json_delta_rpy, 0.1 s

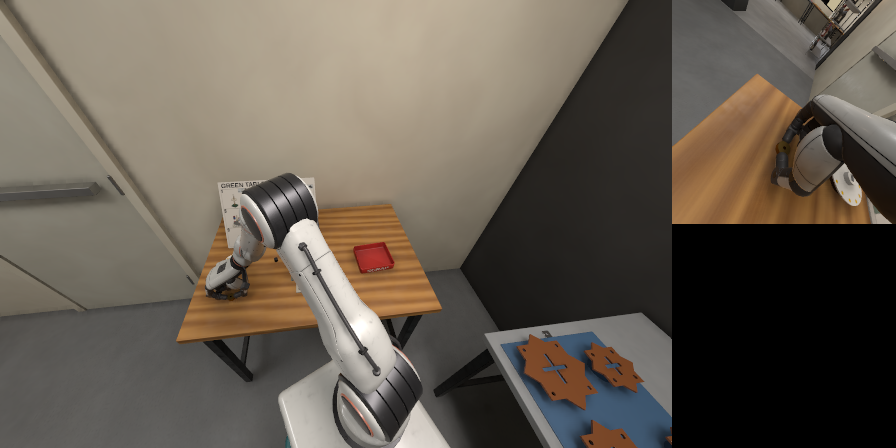R 596 253 -2, 0 0 -100, 37 93 1, 10, tips 24 43 154, 25 85 156, 9 64 89, -14 61 79, -31 60 72. Camera 14 116 797, 64 -36 -68, -49 -87 0

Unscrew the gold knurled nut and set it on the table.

{"arm": {"position": {"x": 0.0, "y": 0.1, "z": 0.0}, "grip": 0.00}}
